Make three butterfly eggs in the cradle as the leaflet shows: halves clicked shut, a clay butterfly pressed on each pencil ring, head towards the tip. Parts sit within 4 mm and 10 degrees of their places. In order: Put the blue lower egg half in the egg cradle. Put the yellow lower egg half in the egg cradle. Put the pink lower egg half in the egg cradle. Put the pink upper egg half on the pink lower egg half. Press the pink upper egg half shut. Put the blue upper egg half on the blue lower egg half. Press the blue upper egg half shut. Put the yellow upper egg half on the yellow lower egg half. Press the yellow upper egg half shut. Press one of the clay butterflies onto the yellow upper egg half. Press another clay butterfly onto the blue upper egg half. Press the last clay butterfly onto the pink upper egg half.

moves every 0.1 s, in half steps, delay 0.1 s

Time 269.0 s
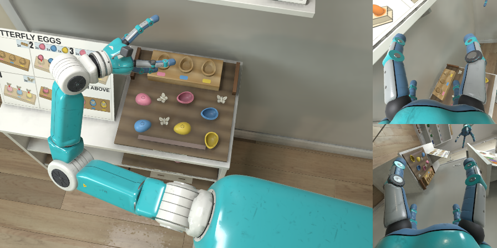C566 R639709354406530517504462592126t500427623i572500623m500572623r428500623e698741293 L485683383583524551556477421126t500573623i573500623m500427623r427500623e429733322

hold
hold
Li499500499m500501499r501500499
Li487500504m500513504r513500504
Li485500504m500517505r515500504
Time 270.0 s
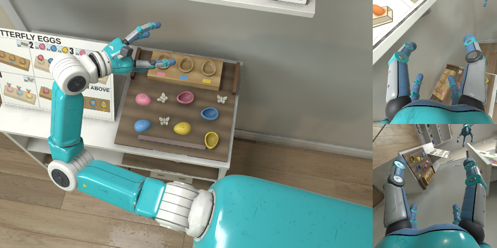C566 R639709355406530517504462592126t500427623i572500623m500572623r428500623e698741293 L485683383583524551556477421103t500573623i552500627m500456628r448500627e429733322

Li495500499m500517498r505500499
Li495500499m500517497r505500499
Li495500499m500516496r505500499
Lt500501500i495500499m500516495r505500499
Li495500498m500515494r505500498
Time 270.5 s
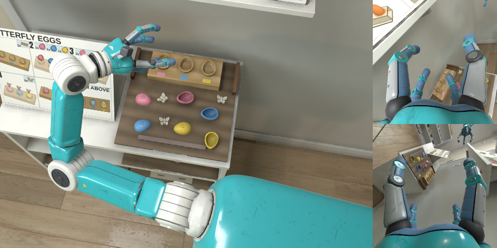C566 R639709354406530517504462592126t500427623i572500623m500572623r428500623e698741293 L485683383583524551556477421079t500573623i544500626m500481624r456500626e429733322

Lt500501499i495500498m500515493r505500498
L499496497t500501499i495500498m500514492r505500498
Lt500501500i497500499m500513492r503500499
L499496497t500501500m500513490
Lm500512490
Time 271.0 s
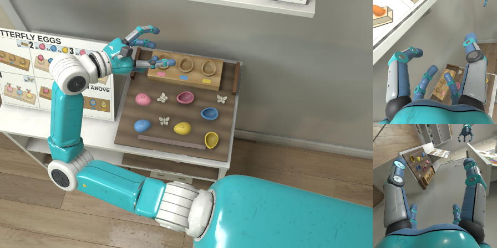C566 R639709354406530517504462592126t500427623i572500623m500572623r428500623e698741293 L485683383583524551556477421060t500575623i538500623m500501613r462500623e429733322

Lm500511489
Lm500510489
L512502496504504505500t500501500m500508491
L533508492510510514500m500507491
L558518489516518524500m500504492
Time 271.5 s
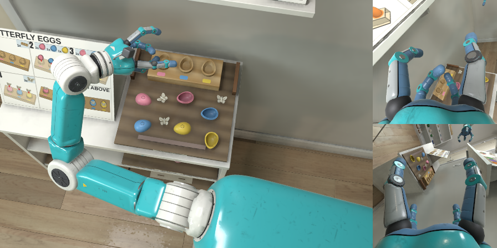C566 R639709354406530517504462592126t500427623i572500623m500572623r428500623e698741293 L487683383583525550555480419047t500576622i538500623m500515599r462500623e429733322

L581528487521524534500
L598536483528530541500m500501495
L610542482533534546500m500501495
L612542483531532548500m500501495
L607542484531530548500m500500496
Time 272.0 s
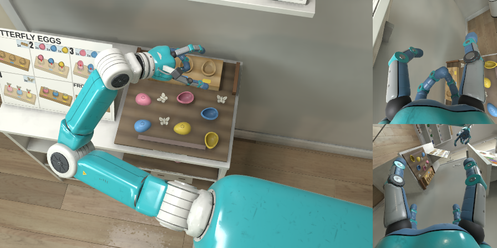C566 R639709355406530517504462592126t500427623i572500623m500572623r428500623e698741293 L515695378580547536530521407044t500576623i538500623m500518589r462500623e430722330

L597540485529526544500m500500496
L583534488526522537500m500500496e523424538
L571532492524518534500m500500496e543456560
L571536495523516535500m500500496e560482582
L578544496522516540500m500499496e581492597
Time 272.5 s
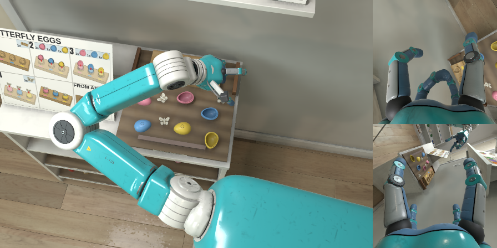C566 R639709354406530517505462592126t500427623i572500623m500572623r428500623e698741293 L536706376566566536499549413044t500576623i538500623m500518583r462500623e439706344

L584558501526518549500m500499496e609498608
L587574504529520556500m500499497e630496602
L578586506530520558500
L560594509529522560500
L540594511523526561500
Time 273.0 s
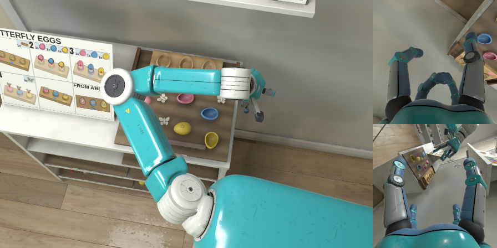C566 R639709355406530517505462592126t500427623i572500623m500572623r428500623e698742293 L556728379534582545455557431045t500576623i538500623m500517579r462500623e471705368

L523596512519528561500
L508592514515530559500
L496588514512534560500
L485580512508536559500
L479574511505538557500e535498505
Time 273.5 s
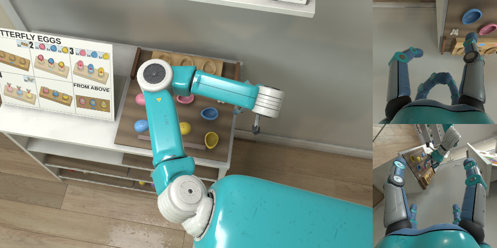C566 R639709355406530517504462592126t500427623i572500623m500572623r428500623e698741293 L557753383500586552413526457045t500576623i538500623m500517579r462500623e487710373

L473566509500540557500e528494504
L468560510496540556500e520502503
L463554510493540557500e515498502
L460550508490542555500e521480501
L458544507487542555500e522476502
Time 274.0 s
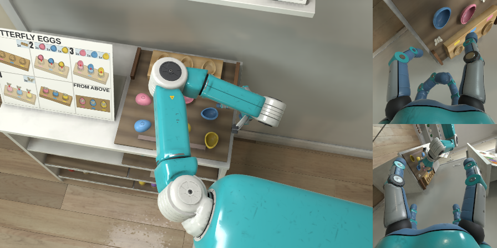C566 R639709355406530517504462592126t500427623i572500623m500572623r428500623e698741293 L547769386475581553404475493045t500576623i538500623m500517579r462500623e493707374

L456538506482540555500
L454530506479540553500
L455524505478540550500
L457520504478536547500
L463516503478530543500
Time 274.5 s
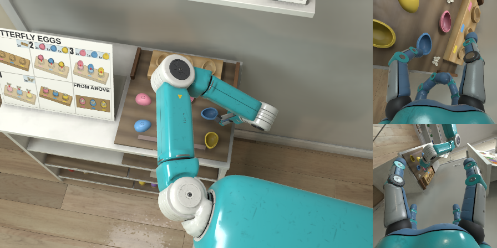C566 R639709354406530517504462592126t500427623i572500623m500572623r428500623e698742294 L536777388457575551427438530045t500576623i538500623m500517579r462500623e496706374

L470512503482524533500
L478506501486516522500
L488500500493508512500
L497498498
hold
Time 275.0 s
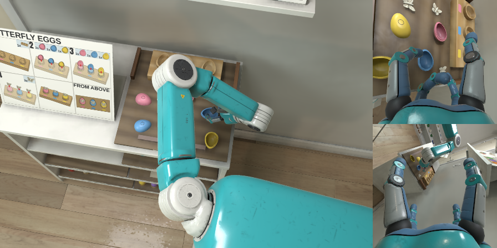C566 R639709355406530517504462592126t500427623i572500623m500572623r428500623e698742294 L530780389449571549449429549045t500576623i538500623m500517579r462500623e497705374

hold
L487544506500502500500
L476584511500504500500
L479574508
L492538502501502498500
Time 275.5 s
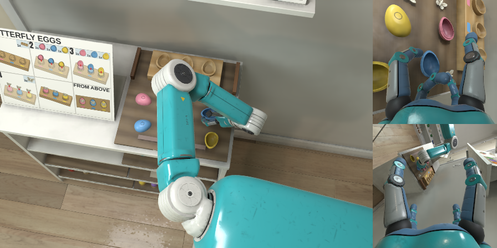C566 R639709355406530517504462592126t500427623i572500623m500572623r428500623e698742294 L526793391449570549450429550045t500576623i538500623m500517579r462500623e496713374

L499512497
hold
hold
hold
Li492500500r508500500
hold
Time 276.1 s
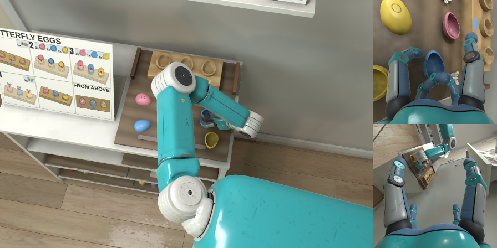C566 R639709355406530517504462592126t500427623i572500623m500572623r428500623e698742294 L526795391450571550450429550045t500576623i537500623m500517579r463500623e496714374

Li492500500r508500500
Li492500500r508500500
Li492500500r508500500
Li492500500r508500500
Li491500499r509500499
hold
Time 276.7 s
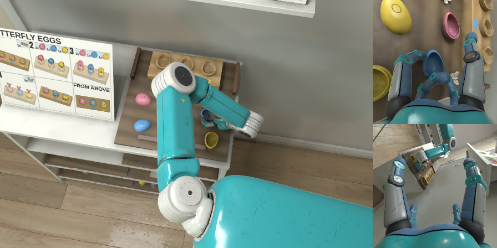C566 R639709355406530517504462592126t500427623i572500623m500572623r428500623e698742294 L526794391450571550450429550045t500576623i530500625m500517579r470500625e496714374

hold
L500490500
L500480500
L500466500
L498458499
L500468500
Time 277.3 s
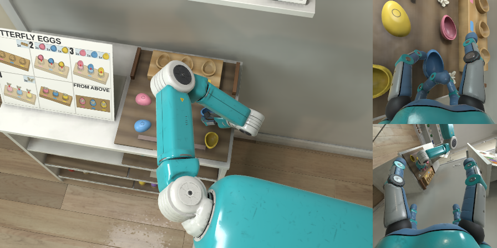C566 R639709355406530517504462592126t500427623i572500623m500572623r428500623e698742294 L526790391450571550450429550045t500576623i529500625m500517579r472500625e494710374

hold
hold
L499498497
L498494499500502500500
L494480510500510500500e489476498
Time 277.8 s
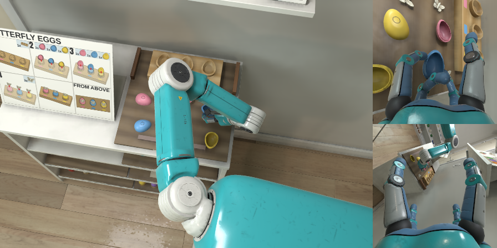C566 R639709355406530517504462592126t500427623i572500623m500572623r428500623e698742294 L526787391450571550450429550045t500576623i529500625m500517579r472500625e494709374

L488468523500522500500
L481466538500538500500
L471472550500548500500
L469476558501554498500
L469482558501558498500
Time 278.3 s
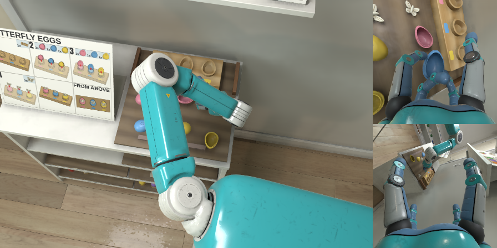C566 R639709355406530517504462592126t500427623i572500623m500572623r428500623e698741293 L521780403471571564471429564045t500576623i529500625m500517579r472500625e480698370

L467484560501560498500
L469486561501558498500
L468490563500558500500
L468492563500558500500
L470494564501558498500e456486468
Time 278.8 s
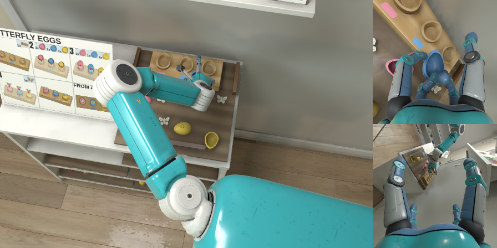C566 R639709355406530517504462592126t500427623i572500623m500572623r428500623e698741293 L513777420508571570508430571045t500576623i529500625m500517579r472500625e459693360

L470498564501560498500
L471500562501558498500
L470502559499554497500
L477508549499548497500
L485510535501536498500
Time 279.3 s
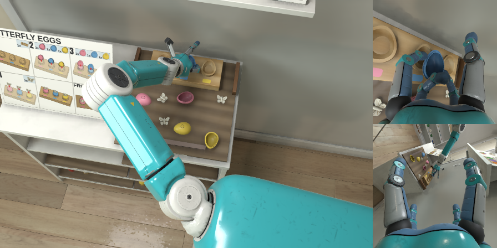C566 R639709355406530517505462592126t500427623i572500623m500572623r428500623e698741293 L506778434539571559539429559045t500576623i529500625m500517579r472500625e457691358

L492508516500520500500
L498500503
hold
hold
L500506500
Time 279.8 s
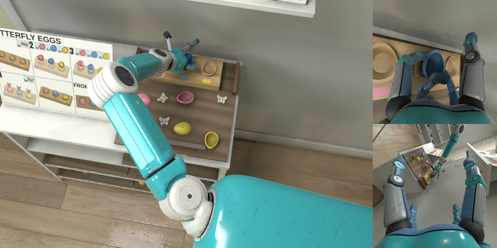C566 R639709355406530517504462592126t500427623i572500623m500572623r428500623e698741293 L505780438546571553547430553045t500576623i529500625m500517579r472500625e459694360

L500514500500498500500
L501514498
L501510498
hold
hold
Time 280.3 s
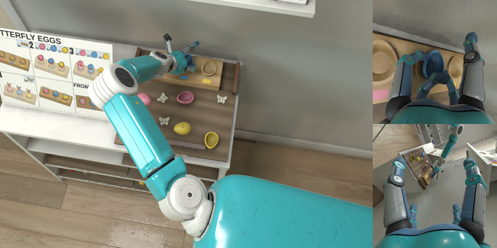C566 R639709355406530517504462592126t500427623i572500623m500572623r428500623e698741293 L505783438546571554546430554045t500576623i529500625m500517579r472500625e459697361

hold
Li508500500r492500500
hold
Li508500500r492500500
Li506500499r494500499
Li502500499r498500499
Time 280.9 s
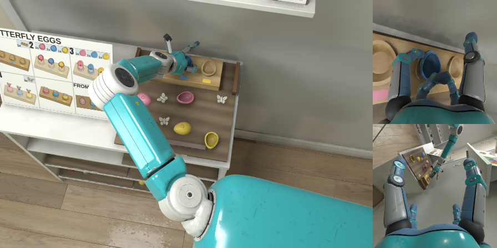C566 R639709355406530517504462592126t500427623i572500623m500572623r428500623e698741293 L505783438546571554546430554045t500576623i537500625m500517579r464500625e459697361

Li500500499r500500499
Li499500499r501500499
hold
hold
Li505500500r495500500
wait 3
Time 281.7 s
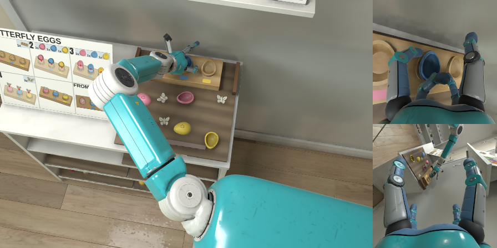C566 R639709355406530517504462592126t500427623i572500623m500572623r428500623e698741293 L505783438546571554546430554045t500576623i541500624m500517579r459500624e459697361

hold
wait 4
L503476488500508500500
L504456474500516500500
L511448452500530500500
L516454432500544500500
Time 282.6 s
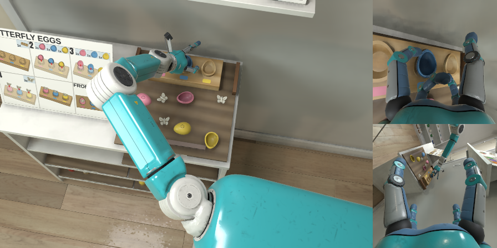C566 R639709355406530517504462592126t500427623i572500623m500572623r428500623e698741293 L506779436549571551549430551045t500576623i541500624m500517579r459500623e458693359

L517464419501554498500e467484470
L519474413501558498500e462500470
L520482411500560500500e465510473
L522486412500560500500e474512481
L522492412498558499500
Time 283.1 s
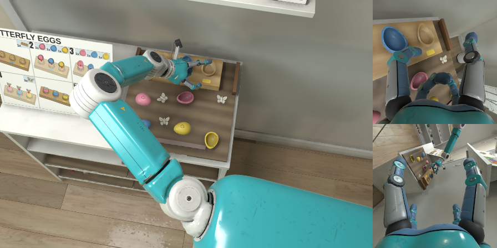C566 R639709355406530517504462592126t500427623i572500623m500572623r428500623e698741293 L512771411568571519569430518045t500576623i541500624m500517579r459500623e449689351

L522496412498558499500
L523502410500560500500
L524506412501560498500
L524512412499558497500e517506518
L524520412498558499500e522502521
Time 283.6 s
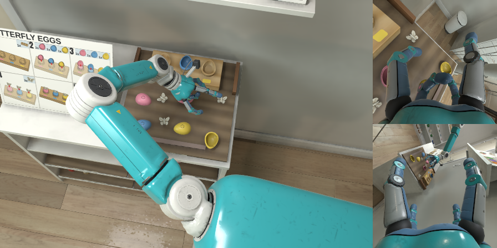C566 R639709355406530517504462592126t500427623i572500623m500572623r428500623e698741293 L518772387568571481568429480045t500576623i541500624m500517579r459500623e450690352

L524528416500556500500e528508527
L520538423500550500500
L513544445500536500500
L509544466500522500500
L505528484
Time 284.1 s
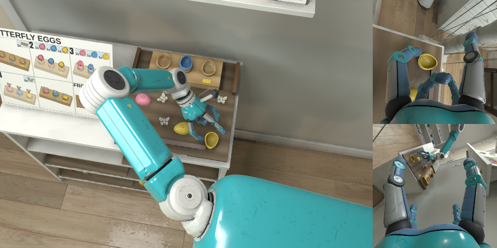C566 R639709355406530517504462592126t500427623i572500623m500572623r428500623e698741293 L523782368553571454553429454045t500576623i541500624m500517579r459500623e457695359

L500508496500502500500
hold
hold
L510526495
L517552492
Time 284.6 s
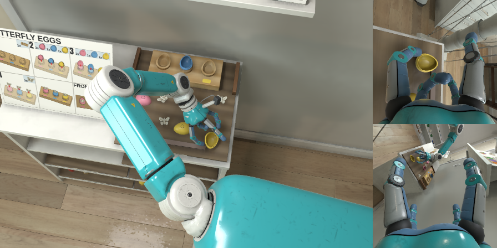C566 R639709354406530517504462592126t500427623i572500623m500572623r428500623e698741293 L524785367552571453552429452045t500576623i541500624m500517579r459500623e457696359

L514550492
L504530498e513518510
L499512497
hold
hold
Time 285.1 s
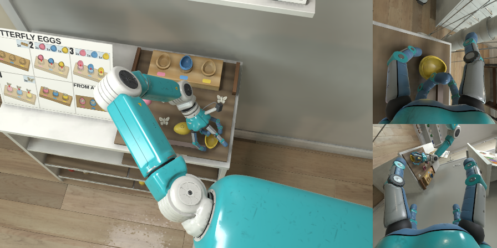C566 R639709355406530517504462592126t500427623i572500623m500572623r428500623e698741293 L526795366552571452552429452045t500576623i541500624m500517579r459500623e461703363

hold
Li491500500r509500500
hold
Li491500500r509500500
Li491500500r509500500
Li491500500r509500500
Li490500499r509500499
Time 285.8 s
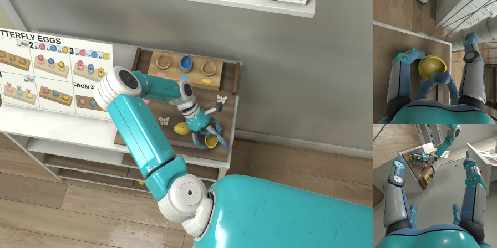C566 R639709355406530517504462592126t500427623i572500623m500572623r428500623e698741293 L526795366552571452552429452045t500576623i533500625m500517579r468500625e461702363

Lr510500498
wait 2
L500490500
L500478500
L500464500
L499458497
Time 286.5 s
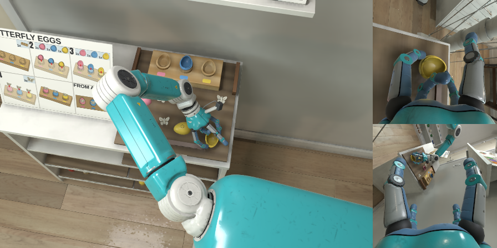C566 R639709355406530517504462592126t500427623i572500623m500572623r428500623e698741293 L526791366552571453552429452045t500576623i532500625m500517579r468500625e460700362

L498470499
hold
hold
hold
L499484509500484500500
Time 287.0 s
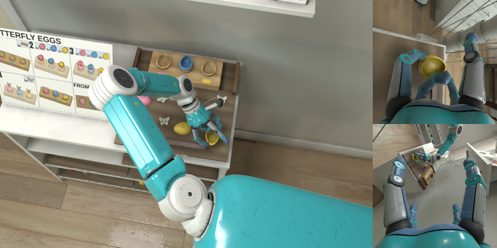C566 R639709355406530517504462592126t500427623i572500623m500572623r428500623e698741293 L526787366552571452552429452045t500576623i532500625m500517579r468500625e459698361

L499472521500468500500
L496472533500454500500e469482474
L497478538500442500500e470482472
L499484544500438500500
L499486544500436500500
